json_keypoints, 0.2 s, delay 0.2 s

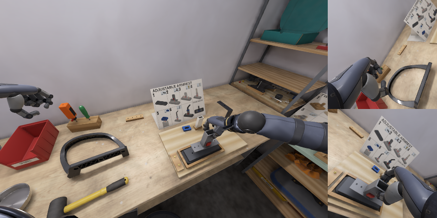R 492 -176 193, 1 0 -100, 89 45 1, 23, tips 16 27 124, 24 66 125, 6 65 125, -10 42 56, -22 42 51. L 368 487 378, 0 0 -100, -100 0 0, 11, tips 17 -29 106, 18 -65 108, 6 -43 74, -10 -40 66, -22 -39 60. Base. Head 7 41. Camera 133 11 650, 75 10 -66, 13 -99 0
{"right": {"points": [491.5, -175.7, 313.1, 473.1, -185.4, 192.9, 511.8, -166.0, 193.2], "thumb": [15.6, 27.1, 124.1], "index": [23.7, 65.5, 125.1], "middle": [5.9, 65.4, 124.9], "ring": [-10.1, 42.1, 56.3], "little": [-21.8, 41.5, 51.2]}, "left": {"points": [367.9, 487.0, 498.2, 352.6, 487.0, 378.2, 383.2, 487.0, 378.2], "thumb": [17.4, -28.8, 106.1], "index": [18.0, -65.4, 107.6], "middle": [6.2, -43.4, 74.2], "ring": [-9.7, -40.3, 66.4], "little": [-21.6, -39.0, 60.0]}, "base": [0.0, 0.0, 0.000], "head": [0.129, 0.719]}

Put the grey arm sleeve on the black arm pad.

{"right": {"points": [487.5, -168.7, 288.3, 475.8, -176.2, 168.3, 500.4, -162.2, 168.3], "thumb": [18.4, 54.1, 114.2], "index": [21.8, 51.0, 120.2], "middle": [5.4, 51.2, 119.1], "ring": [-10.6, 41.6, 56.8], "little": [-21.2, 40.7, 51.8]}, "left": {"points": [368.1, 487.2, 497.8, 352.7, 487.2, 377.8, 383.3, 487.2, 377.7], "thumb": [18.1, -28.4, 106.1], "index": [18.0, -65.5, 107.6], "middle": [6.1, -44.2, 74.4], "ring": [-10.5, -40.4, 66.5], "little": [-21.4, -39.7, 59.4]}, "base": [0.0, 0.0, -0.001]}
